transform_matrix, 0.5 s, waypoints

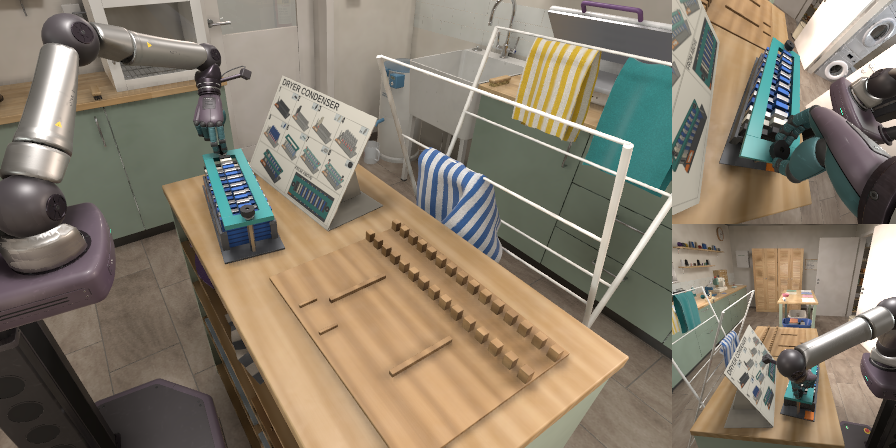R 468 293 130, 2 0 -100, -34 -94 -1, 24, tips 13 26 124, 24 64 125, 5 65 125, -10 43 56, -22 42 51. Base. Camera 285 -803 639, 36 72 -59, 90 -44 0
matrix: 0.941 -0.338 0.018 0.468 -0.338 -0.941 0.000 0.293 0.017 -0.006 -1.000 0.130; gripper: 0.024; thumb: 0.013 0.026 0.124; index: 0.024 0.064 0.125; middle: 0.005 0.065 0.125; ring: -0.010 0.043 0.056; little: -0.022 0.042 0.051
base: 0.000 0.000 0.000

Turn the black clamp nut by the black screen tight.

matrix: 0.882 -0.471 -0.003 0.468 -0.471 -0.882 -0.002 0.292 -0.001 0.003 -1.000 0.130; gripper: 0.009; thumb: 0.021 0.052 0.115; index: 0.022 0.052 0.121; middle: 0.006 0.055 0.121; little: -0.021 0.041 0.052
